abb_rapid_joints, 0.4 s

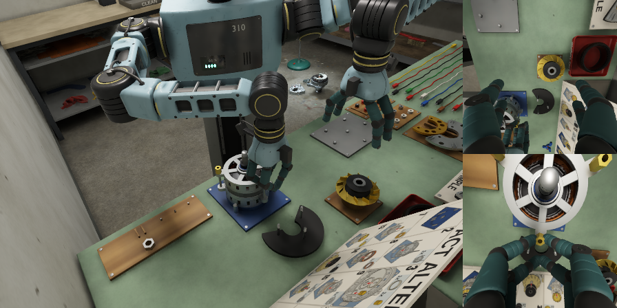R joints 87 7 -86 81 -94 93 128, 458 46 121, 0 0 -100, -59 81 0, 6, tips 18 -11 129, 19 11 130, -19 4 128, -19 -4 128. L joints 129 59 -116 114 -69 90 80, 423 241 220, 0 0 -100, 87 49 0, 108, tips 19 62 132, 19 -62 131, -19 -62 131, -19 63 131. Torso joints 700. Base. Camera 917 -51 611, -76 3 -65, 11 99 -9
T_ROB_R: MoveAbsJ [87.1,6.7,-85.8,81.1,-93.6,93.2,128.1], vmax, fine, tool0;
T_ROB_R: g_MoveTo 5.6;
T_ROB_R: Set_thumb [18.2,-10.6,129.0];
T_ROB_R: Set_index [18.6,11.2,130.0];
T_ROB_R: Set_middle [-18.6,4.4,127.6];
T_ROB_R: Set_ring [-18.6,-4.5,127.6];
T_ROB_L: MoveAbsJ [128.7,58.6,-115.7,113.6,-69.4,90.2,79.8], vmax, fine, tool0;
T_ROB_L: g_MoveTo 108.3;
T_ROB_L: Set_thumb [18.8,62.0,131.5];
T_ROB_L: Set_index [18.6,-62.5,131.4];
T_ROB_L: Set_middle [-18.6,-62.3,131.1];
T_ROB_L: Set_ring [-18.6,62.5,131.1];
Set_torso [700.3];
Set_base [0.0,0.0,0.0];

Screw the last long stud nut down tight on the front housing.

T_ROB_R: MoveAbsJ [86.3,7.7,-84.8,81.1,-94.4,94.1,155.4], vmax, fine, tool0;
T_ROB_R: g_MoveTo 0.0;
T_ROB_R: Set_thumb [18.4,21.5,105.6];
T_ROB_R: Set_index [18.6,-35.9,83.0];
T_ROB_R: Set_middle [-18.6,-35.5,86.6];
T_ROB_R: Set_ring [-18.6,35.4,86.6];
T_ROB_L: MoveAbsJ [128.6,58.6,-115.8,113.6,-69.5,90.0,79.7], vmax, fine, tool0;
T_ROB_L: g_MoveTo 108.9;
T_ROB_L: Set_thumb [18.8,62.3,131.4];
T_ROB_L: Set_index [18.6,-62.9,131.2];
T_ROB_L: Set_middle [-18.6,-62.8,131.8];
T_ROB_L: Set_ring [-18.6,62.9,131.5];
Set_torso [701.2];
Set_base [0.1,-0.1,0.0];
